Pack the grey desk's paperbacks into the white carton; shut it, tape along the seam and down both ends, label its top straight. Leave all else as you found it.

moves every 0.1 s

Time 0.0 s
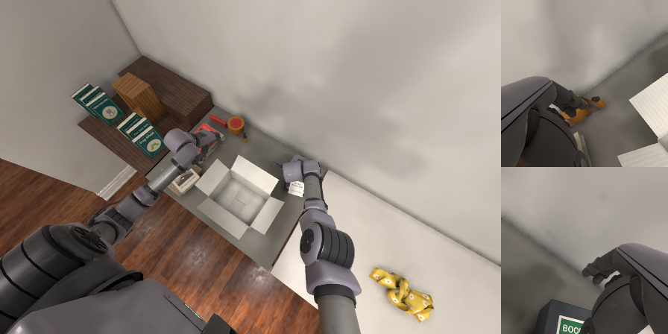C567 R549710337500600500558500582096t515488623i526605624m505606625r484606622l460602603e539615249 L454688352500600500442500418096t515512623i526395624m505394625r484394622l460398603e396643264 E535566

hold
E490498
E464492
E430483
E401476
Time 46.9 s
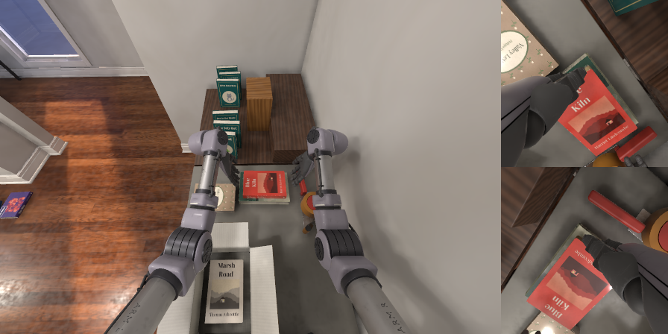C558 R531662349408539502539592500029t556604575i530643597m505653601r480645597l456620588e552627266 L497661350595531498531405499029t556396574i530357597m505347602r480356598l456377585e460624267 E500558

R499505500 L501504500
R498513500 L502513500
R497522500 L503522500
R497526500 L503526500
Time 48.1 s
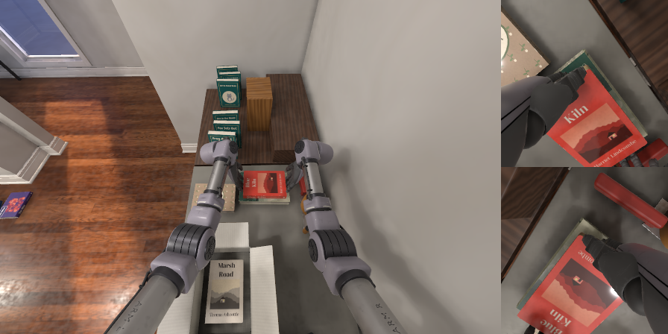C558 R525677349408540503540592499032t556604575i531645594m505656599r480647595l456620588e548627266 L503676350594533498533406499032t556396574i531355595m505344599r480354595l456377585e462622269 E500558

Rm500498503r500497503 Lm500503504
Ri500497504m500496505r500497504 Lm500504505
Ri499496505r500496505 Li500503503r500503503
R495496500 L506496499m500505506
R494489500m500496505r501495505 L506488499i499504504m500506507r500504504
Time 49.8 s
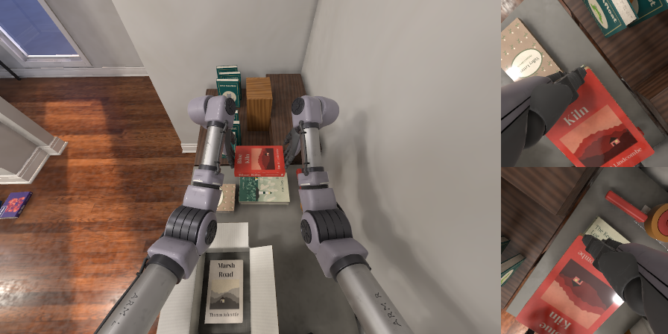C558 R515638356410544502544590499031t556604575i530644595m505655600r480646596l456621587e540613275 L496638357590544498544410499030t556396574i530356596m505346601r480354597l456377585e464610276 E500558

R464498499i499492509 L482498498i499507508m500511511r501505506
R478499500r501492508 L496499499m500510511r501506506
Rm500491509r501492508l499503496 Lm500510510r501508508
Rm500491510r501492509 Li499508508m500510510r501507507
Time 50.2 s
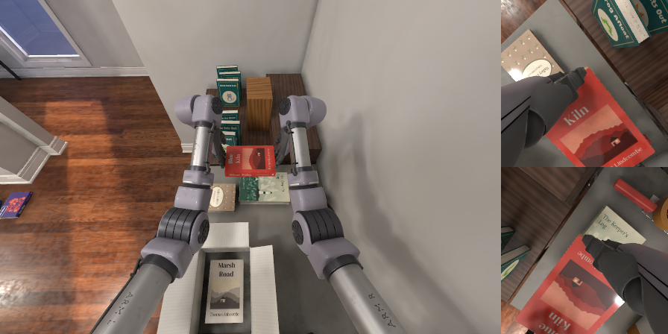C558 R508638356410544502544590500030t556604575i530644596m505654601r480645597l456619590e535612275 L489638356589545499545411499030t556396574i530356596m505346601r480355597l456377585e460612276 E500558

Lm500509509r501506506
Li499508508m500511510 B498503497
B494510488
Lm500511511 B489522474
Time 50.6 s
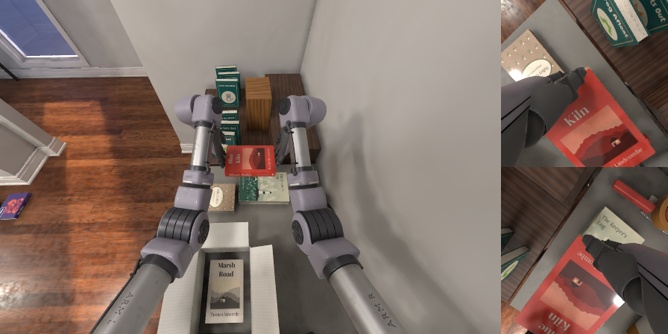C558 R508637356410544502544590500030t556604575i530644597m505654602r480645597l456620588e535612275 L489638357589545499545411499030t556396574i530356596m505347602r480355597l456377585e460612276 E500558

Ri499493507 Li499508509m500511511 B484534460
Rm500491509 B479544448
R489499499 B475552439
Ri499492507 B473557433
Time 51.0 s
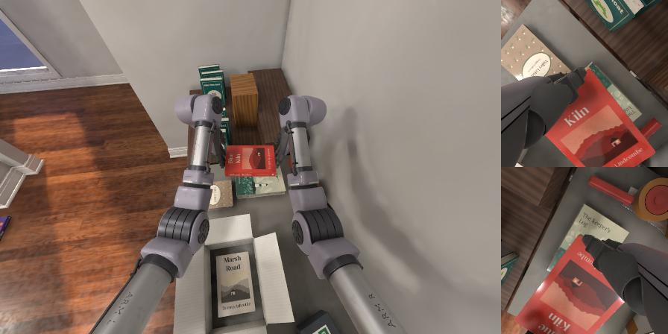C558 R508638356410544502544590500030t556604575i530643597m505654602r480645597l456620588e534612272 L489638357589545498545411499030t556396574i530356597m505347602r480356597l456377585e459612275 E500558

Rm500491509r501492508 Li499508508 B471561428
B471562427
Ri499492509 B473560430
Rm500491509 B475556435
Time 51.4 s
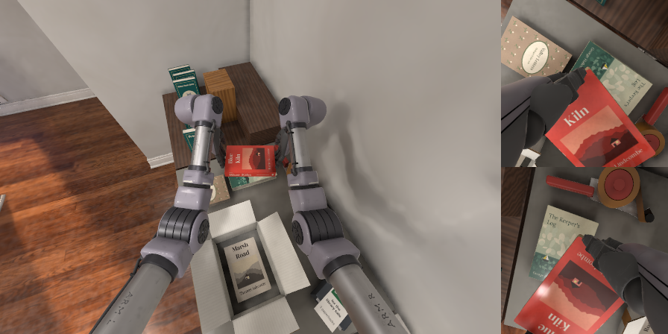C558 R508638356410544502544590499029t556604575i530643597m505653602r480644598l456620588e535612275 L489638356589545498545411499030t556396574i530357597m505347602r480356597l456377585e460611276 E500558

B478547445
Ri499493508 B481539454
B486527467
Ri499493507 B492516481
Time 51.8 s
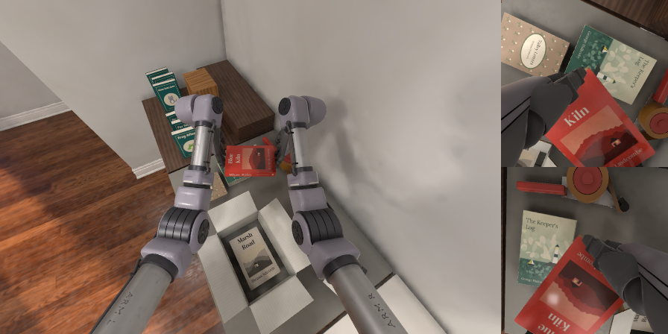C558 R508638356410544502544590499029t556604575i530643597m505653602r480644598l456620588e535612275 L488638356589546498546411499030t556396574i530356597m505347602r480356597l456377585e460611276 E500558

Ri499494506 Li499509509
hold
Ri499493507 Lr501505506
hold
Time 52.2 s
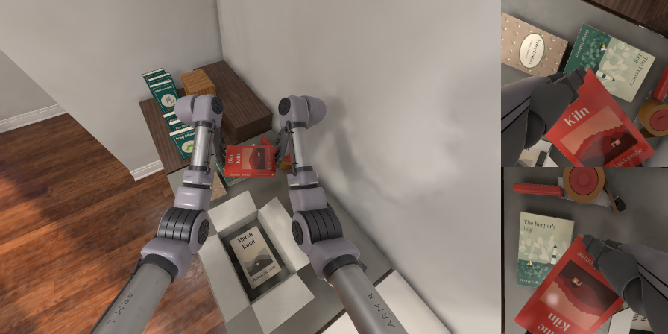C558 R508638356410544502544590499029t556604575i530643597m505653602r480644598l456620588e535612275 L489638357589545499545411499029t556396574i530357597m505347602r480355598l456377585e460612276 E500558

hold
Rr501493507
Lm500511511r501505505
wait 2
B499502497
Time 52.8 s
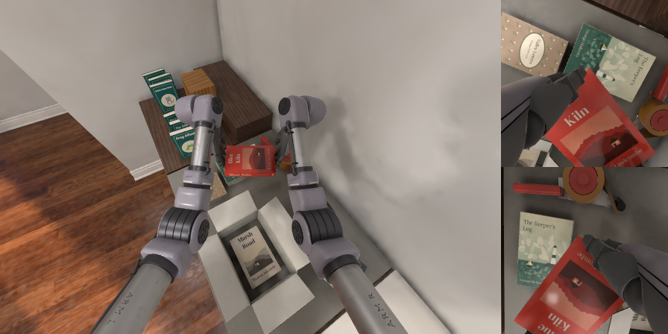C558 R508638356410544502544590499029t556604575i530643597m505653602r480644598l456620588e535612275 L489638356589545499545411499029t556396574i530357597m505347602r480356598l456377585e460612276 E500558

B495509489
B490520476
B484533461
B480543448
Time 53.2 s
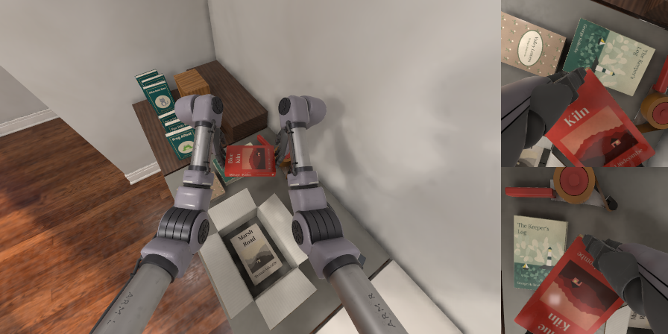C558 R508638356410545502545590500029t556604575i530643597m505653602r480644598l456620588e535612273 L489638357589545499545411499029t556396574i530357597m505347602r480356598l456377585e459612276 E500558

B476552438
Lr501504505 B474558432
B473562427
Lm500510511 B473562426
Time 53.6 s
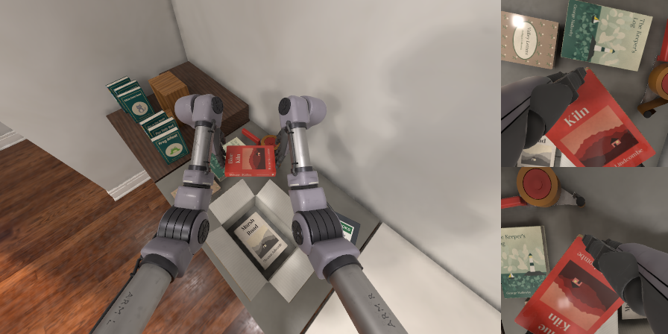C558 R508638356410544502544590500029t556604575i530643597m505653602r480645597l456620588e535612275 L489638356589545498545411499029t556396574i530357597m505347602r480355598l456377585e460611276 E500558

Lr501503504 B473560429
Lm500510510 B475556433
B477550440
Lm500509509r501504505 B482540452
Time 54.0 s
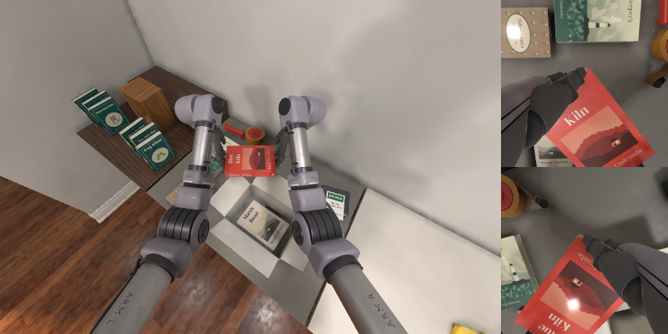C559 R508638356410544502544590500029t556604575i530643597m505653602r480645597l456620588e535613275 L488638356589546498546411499030t556396574i530357596m505346602r480355598l456377585e460611276 E500558

B486529465
Lm500510510r501504504 B491518478
hold
hold
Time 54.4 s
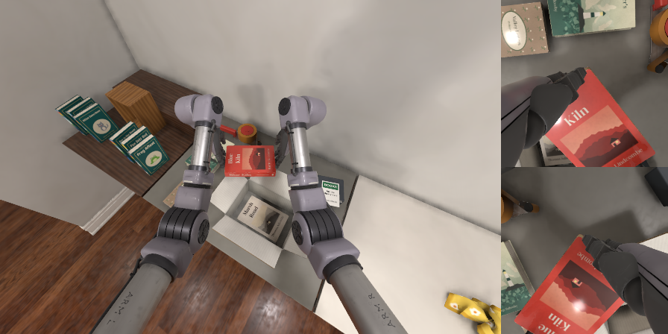C558 R508638356410544502544590500029t556604575i530643597m505653602r480645597l456620588e535612275 L488638356589545499545411499030t556396574i530357597m505346602r480355597l456377585e460611276 E500558

Lr501503503
Lr501504504
hold
Rr501494507 Li499510510r501505504
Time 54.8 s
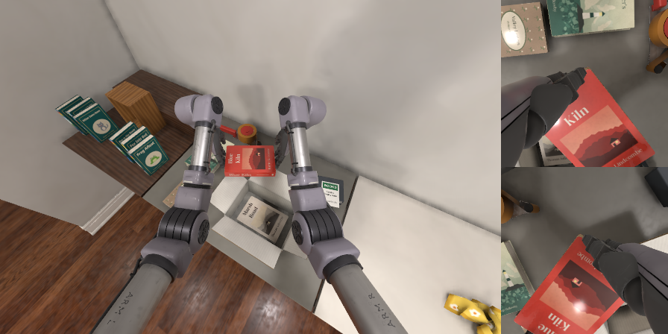C558 R508638356410544502544590499029t556604575i530643597m505653602r480644598l456620588e535612275 L489638356589545499545411499030t556396574i530357596m505346602r480355597l456377585e460612276 E500558

Lm500510509
Lr501505505
hold
Lm500511510
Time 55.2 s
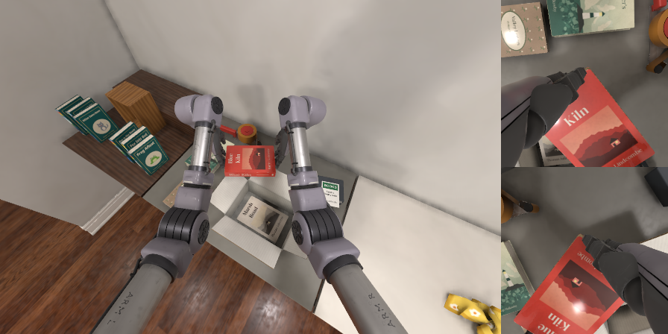C558 R508638356410544502544590499030t556604575i530643597m505653602r480645598l456620588e535612275 L489638356589545499545411499029t556396574i530357597m505347601r480356597l456377585e460612276 E500558

Lm500511511
Lm500510510 B498504495
Lr501505506 B494512484
Lm500511511 B488524469
Rr501494506 Lm500512511 B482536454
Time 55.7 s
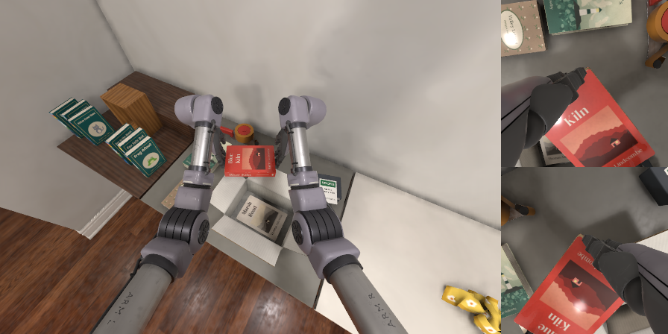C558 R508637356410544502544590500030t556604575i530643597m505654602r480645598l456620588e535612275 L489637357589545499545411499029t556396574i530357597m505347602r480356597l456377585e460612276 E500558

Lr501504505 B477546443
B474554433
Lm500510511 B473559427
B472562423
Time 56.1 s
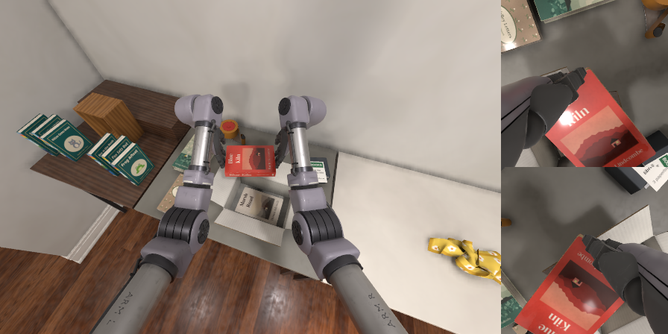C558 R508638356410544502544590500030t556604575i530643597m505654602r480645597l456620588e535612275 L489638356589545498545411499029t556396574i530357597m505347602r480355598l456377585e460611276 E500558

Rm500490510 Lm500511511 B472562423
B472560425
Rr501493507 Lm500510510 B475554432
Lm500510510 B479545443
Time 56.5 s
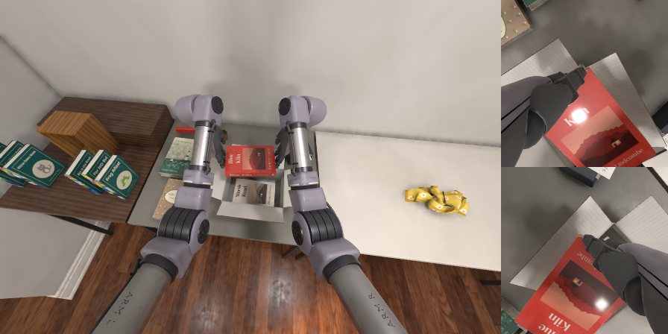C559 R508638356410544502544590500030t556604575i530643597m505654602r480645597l456620588e535612275 L488638356589546498546411499029t556396574i530357597m505347602r480356598l456377585e460611276 E500558

Lr501504504 B483536454
B487525467
B493512483
hold
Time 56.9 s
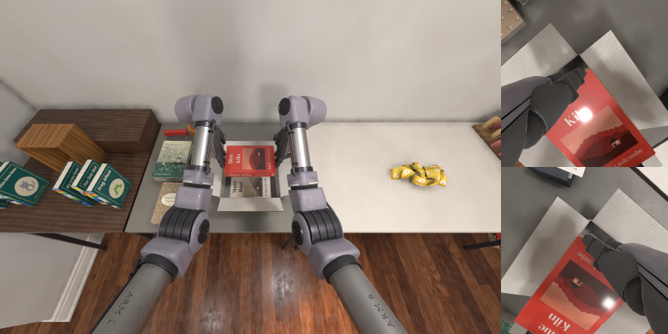C559 R508638356410544502544590499030t556604575i530643597m505654602r480645597l456620588e535612275 L488638356589546499546411499029t556396574i530357597m505347602r480356598l456377585e460611276 E500558

hold
hold
hold
Lr501503504
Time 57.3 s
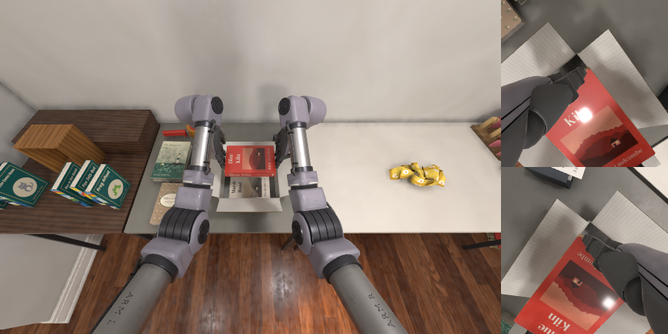C558 R508638356410544502544590499030t556604575i530643597m505654602r480645597l456620588e535612275 L489638356589545499545411499029t556396574i530357597m505347602r480356598l456377585e460612276 E500558

hold
Rm500490511
hold
hold
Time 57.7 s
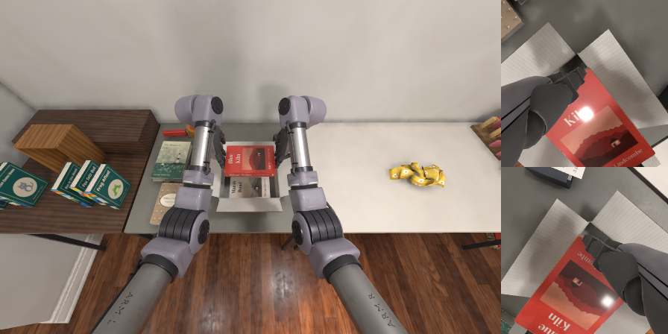C558 R508638356410544502544590499030t556604575i530643597m505654602r480645597l456620588e535612275 L489638356589545499545411499029t556396574i530357597m505347602r480355598l456377585e460612276 E500558

R490508495m500489511 L509508495r501504504
R490518491m500488512 L507519490m500511510
R490528486 L506528485500500494500r501504503
R490530486m500489511r501494507 L506531485m500510509
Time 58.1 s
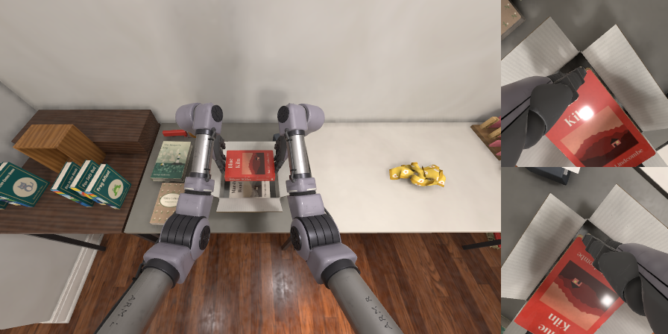C558 R508644353410544502544590500029t556604575i530643597m505653603r480644598l456620588e535617272 L488644353589545499545411499029t556396574i530357597m505347603r480356598l456377585e460617273 E500558

R491532487i499493507 L508532487
R490530489500499504500 L509531489500500496500m500510509r501504504
R489531492500499502500m500489510 L511531493500501498500i499508509m500510510
R486530496500500499500m500489510 L513531496500501501500m500511510
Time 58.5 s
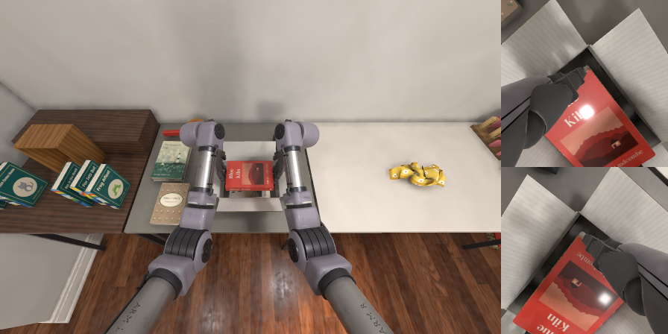C558 R508657349411546501546589500029t556604575i530642598m505653603r480644599l456620588e533624267 L488657349589546499546411499029t556396574i530357598m505348603r480356598l456377585e460624268 E500558

R485531499500500497500m500490509r501495505 L515531499500500503500i499508508
R484531500501500497500i499494506m500491508 L516532499500500504500i499507507m500510510
R484531500501500497500m500492507 L516531499500500503500m500508508
R484531499500500497500i499494506 L516531499500500503500
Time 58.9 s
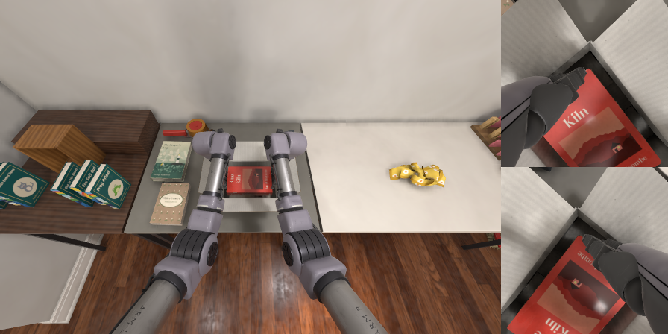C558 R506668349415553501553585500029t556604575i530643597m505652603r480644598l456620588e530624265 L489668349584555499555416498029t556396574i530357597m505348603r480356598l456377585e464624266 E500558

R485527500500500498500i499494507r501495505 L514528499500500502500m500509509r501504505
R486523500500500499500m500491508 L513523500499500501500r501504505
R488517500501500500500m500491509r501495505 L512518500500500499500r501504505
R489513500 L512513500500500498500m500508508r501503504
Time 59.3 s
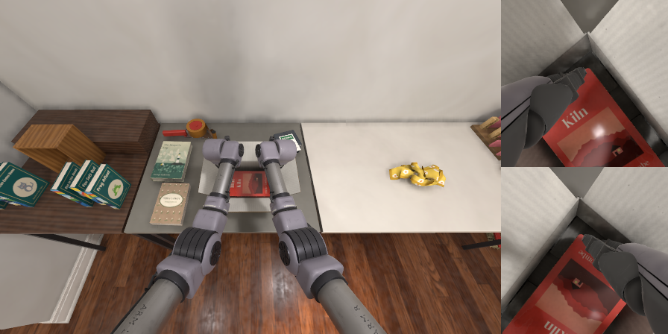C558 R504680348421561500561579500029t556604575i530644596m505652602r480645597l456620588e528623266 L491680349579561499561421498029t556396574i530356596m505348603r480355597l456377585e466623267 E500558

R490507500m500490509 L511508499
R491502500m500491509 L509502499i499508508
R495500500m500492508 L505501499m500507508
R499500500500500504500m500493508r501495506 L500500499i499509508
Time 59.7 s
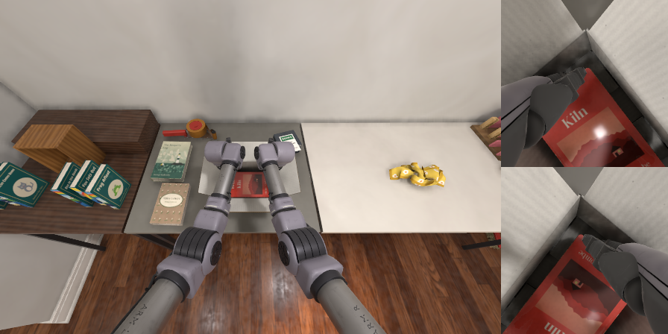C558 R504682348421562501562579500029t556604575i530644596m505652603r480645597l456621588e528623266 L491682349578563499563422498029t556396574i530356596m505348603r480355597l456377585e466623267 E500558

R504500500r501495506 L496500499i499509508m500507507
R505499500i499494506 L495500499m500507507
R504499499i499494505r501497503 L497499499i499507507m500503503
Ri499497502m500498501r501500500l500500499 Li499505505m500501501r500498498
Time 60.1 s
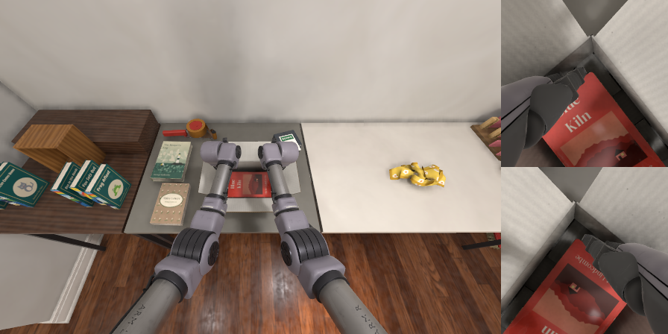C558 R506682348420560501560580500024t556604575i530639602m505648608r480640603l456621587e529624265 L489682349580561499560420498024t556396574i530362602m505352608r480358601l456377585e464624266 E500558

R499500500i500499501m499500500 L501500500m500500499r500497497
Rm500501499r500503497 Li500503503m500499499
Ri500501500r500504496l499503496 Li500502502m500498498
Ri500499500r500503496 Li500501501m500496496r500499499
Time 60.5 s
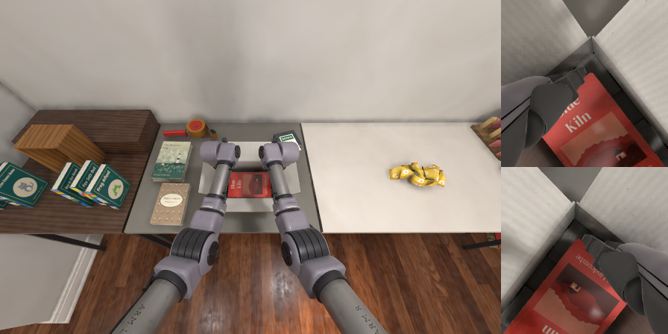C558 R506682348420560501560580500026t556604575i530640601m505649607r480643600l456619589e530624265 L489682349580560499560420498025t556396574i530362602m505351607r480355598l456377585e464624266 E500558

Ri500499501 Li500501501m500496495
Rm500501499 Li500499500r500501500
Ri500500499 Li500499500m500498498r500501500
Ri500501499m500502498 Li500498499
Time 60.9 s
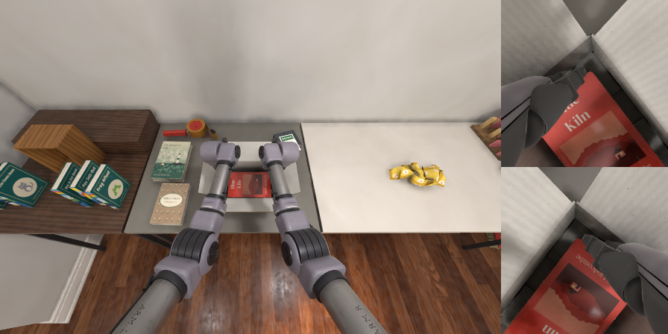C558 R506682348419559501559581500026t556604575i530640600m505650606r480644598l456620588e530624265 L489682349580560499560420498028t556396574i530359600m505347602r480356598l456377585e464624266 E500558

Ri500502498m500503496 Li500498498
Ri500502498m500503496
Li500498497
Ri500501499m500501500 Li500498497
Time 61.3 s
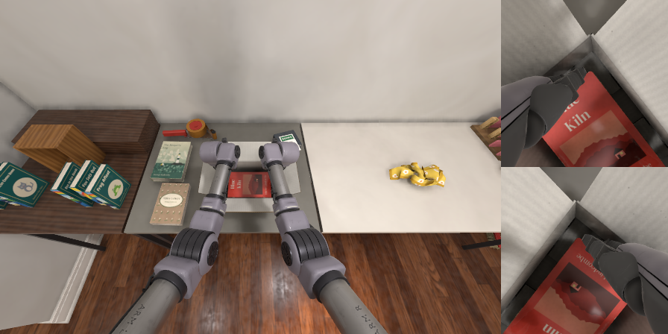C558 R506682348419559501559581500028t556604575i530642598m505652603r480644598l456620588e530624265 L489682349580559499559419498029t556396574i530358598m505346602r480356597l456377585e464624266 E500558

Li500499498
Rm500501500 Li500501500
Rm500501499 Li500501501
R500498500m500502497 L499498500
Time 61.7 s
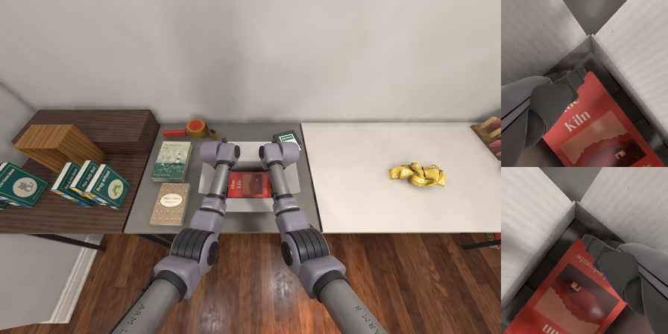C558 R506682348419559501559581500029t556604575i530643597m505653603r480644598l456620588e530624265 L489682349581559499559419498029t556396574i530357597m505346602r480356597l456377585e464624266 E500558

R502489500500500502500m500502497 L498489500500500498500
R504478500500500505500 L497478500500500496500
R508465500500500508500m500501498 L493465500500500492500
R511456500500500511500m500501498 L489456500500500489500
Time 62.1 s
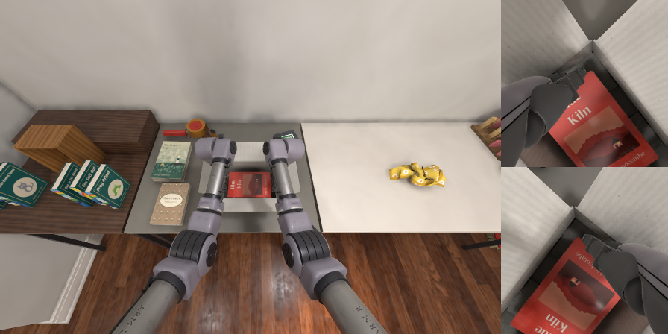C558 R507674348416554501554584500029t556604575i530643597m505652604r480644598l456620588e531625265 L488674349584554499554416499029t556396574i530357597m505347602r480356597l456377585e462625266 E500558

R513450502500500512500r500500501 L487450501500500488500m500499499
R513449503500499512500r500501500 L488449503500500489500m500500499
R508448509500499508500 L493448509500501492500
R504449515 L496449514
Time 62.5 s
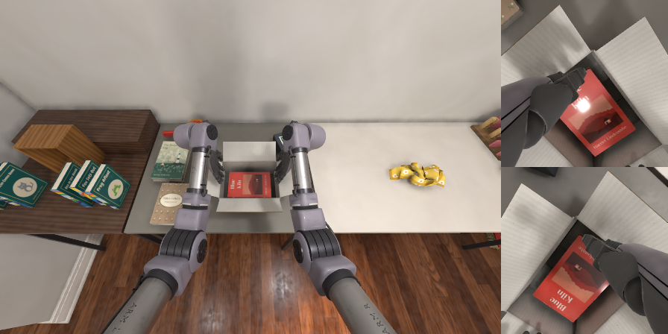C558 R512653349409541501541591500028t556604575i530643597m505651605r480645598l456620588e538624267 L484653350591542499542409499029t556396574i530357597m505347602r480356597l456377585e456624269 E500558

R501452518r500501498 L499452517
R501462515500500501500 L500462514
R500478508 L501478508
R500493502r500501498 L500493502
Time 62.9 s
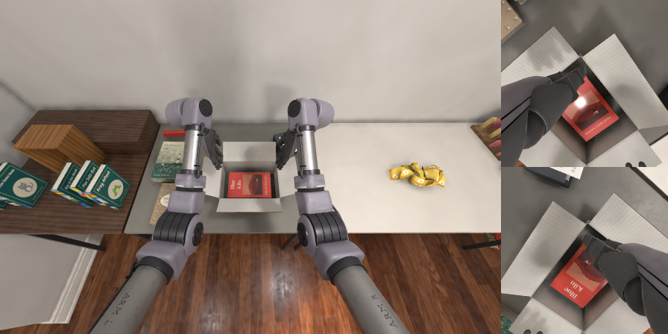C558 R512637355408540502540592500028t556604575i530643597m505651605r480644599l456620588e539615274 L484637356591541499541409498029t556396574i530357597m505347601r480356597l456377585e456615275 E500558

hold
hold
hold
Rr500503497 B501497504
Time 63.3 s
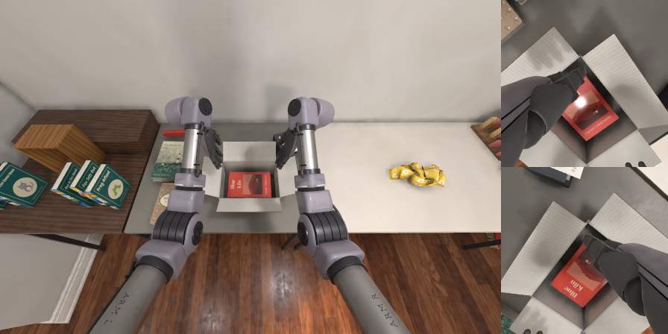C558 R512637355408540501540592500028t556604575i530643597m505651605r480642601l456620588e539615274 L484637356591541499541409498029t556396574i530357597m505347601r480356597l456377585e455614275 E500558

R500500500 B503493510
Rr500503496 B505489517
Rr500502497 B506484524
Rr500500499 B508479531
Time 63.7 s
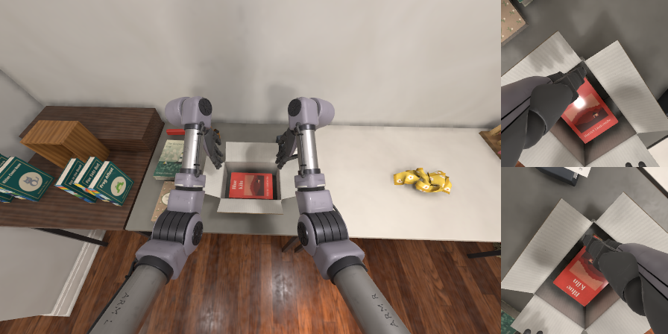C558 R512637355408540501540592500028t556604575i530643597m505651605r480645597l456620588e539615274 L484637356591541499541409498029t556396574i530357597m505347601r480356597l456377585e455615275 E500558

Rr500499501 B510474539
Rr500499501 B513470546
B515466552
B517462557
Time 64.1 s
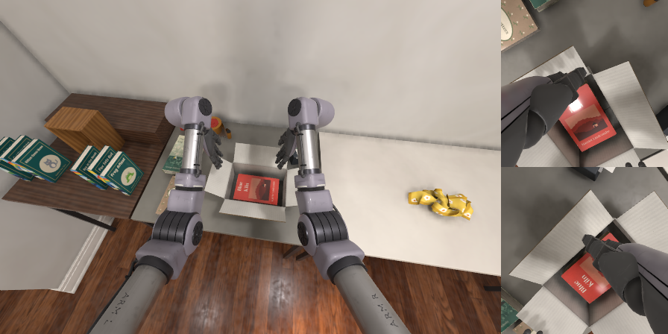C558 R512637355408540501540592500028t556604575i530643597m505651605r480645598l456620588e539615274 L484637355591541499541409498029t556396574i530357597m505347601r480356597l456377585e455615275 E500558

B518459563
B520455569
B521453572
B523449578
